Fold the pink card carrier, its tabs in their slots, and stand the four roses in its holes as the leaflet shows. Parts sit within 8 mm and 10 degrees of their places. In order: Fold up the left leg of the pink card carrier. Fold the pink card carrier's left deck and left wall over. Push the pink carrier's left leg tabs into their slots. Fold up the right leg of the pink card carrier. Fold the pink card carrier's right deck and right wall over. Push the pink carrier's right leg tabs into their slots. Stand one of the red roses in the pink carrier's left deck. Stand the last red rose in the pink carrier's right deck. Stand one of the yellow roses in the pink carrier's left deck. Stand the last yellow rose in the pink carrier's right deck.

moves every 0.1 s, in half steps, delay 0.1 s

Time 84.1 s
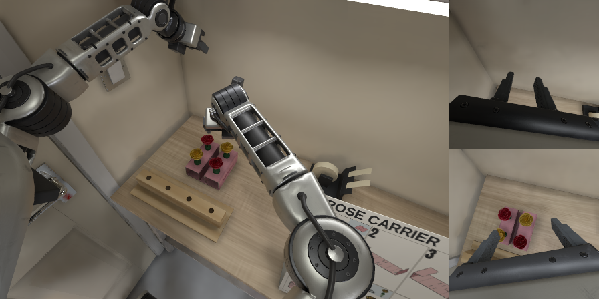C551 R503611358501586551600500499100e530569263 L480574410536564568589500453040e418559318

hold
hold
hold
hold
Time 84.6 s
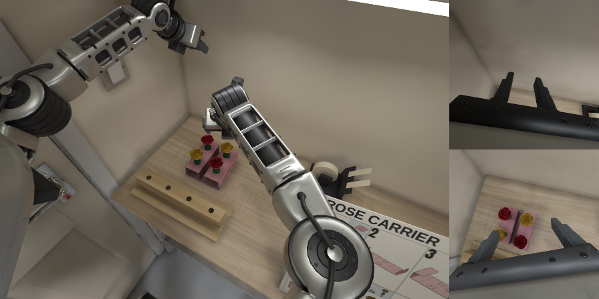C551 R503611358501586551600500499100e530569263 L480574410536564568589500454040e418559318

done
